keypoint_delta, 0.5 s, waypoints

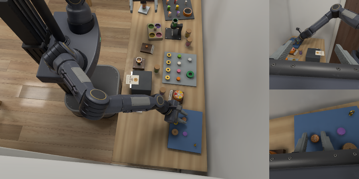R 245 993 242, 75 63 -19, -25 0 -97, 34. L 33 724 726, 0 7 -100, -100 2 0, 110. Base. Camera 1033, -2 92 38, 100 2 0

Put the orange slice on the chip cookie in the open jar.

R501509499501499499501499499 L500500500500500500500500500
